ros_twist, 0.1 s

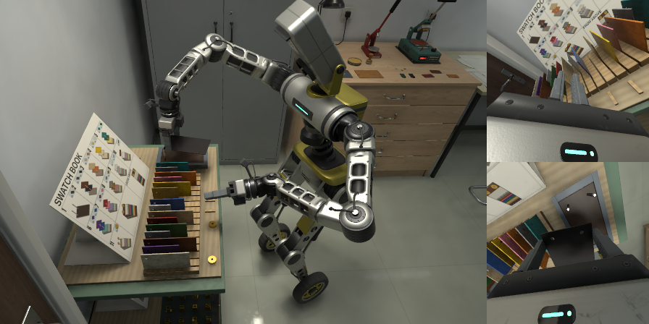R 527 -205 146, 0 0 -100, -60 -80 0, 89. L 515 99 132, 91 -37 -20, -37 -47 -80, 14. Base. Camera 801 786 915, -39 -65 -65, -88 47 5

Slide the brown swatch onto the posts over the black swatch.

right_twist: {linear: {x: -0.046, y: -0.105, z: -0.044}, angular: {x: 0.01, y: -0.05, z: 0.55}}
right_gripper: {position: 0.075}
left_twist: {linear: {x: 0.082, y: 0.162, z: -0.035}, angular: {x: -0.91, y: 0.95, z: 0.48}}
left_gripper: {position: 0.014}
cmd_vel: {linear: {x: 0.000, y: 0.000}, angular: {z: 0.00}}
